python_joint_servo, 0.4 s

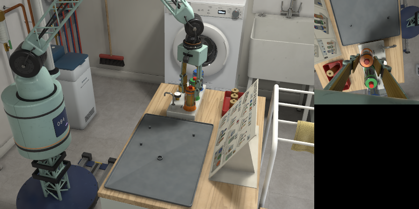R joints -17 38 103 0 39 126, 761 226 148, 0 0 -100, -95 33 0, 57. Torso joints 148. Base. Camera 1035 -1215 1035, -25 79 -55, 96 29 -2
arm.servo_j([-0.298, 0.659, 1.797, 0.008, 0.688, 2.194])
arm.gripper.move(0.057)
torso.move(0.148)
base.move(0.000, 0.000, 0.000)

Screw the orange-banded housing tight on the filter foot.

arm.servo_j([-0.297, 0.658, 1.800, 0.010, 0.682, 2.735])
arm.gripper.move(0.048)
